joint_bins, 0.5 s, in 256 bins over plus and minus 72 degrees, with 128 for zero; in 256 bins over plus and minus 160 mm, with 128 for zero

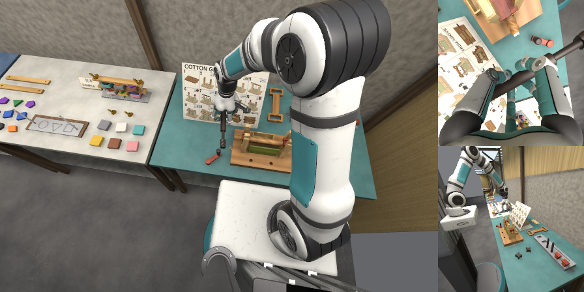R joints -30 27 112 0 40 -67, 487 248 1024, 1 0 -100, -13 99 0, 30, tips 0 -10 147, 27 -13 146, 17 24 146, -17 24 146, -36 -10 148. Torso joints 798. Base. Camera 3 198 1723, 43 7 -90, 16 -99 0

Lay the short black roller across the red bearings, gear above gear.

146 107 148 128 130 196 24 128 128 128 128 128 128 128 128 128 128 128 128 128 128 128 128 128 128 128
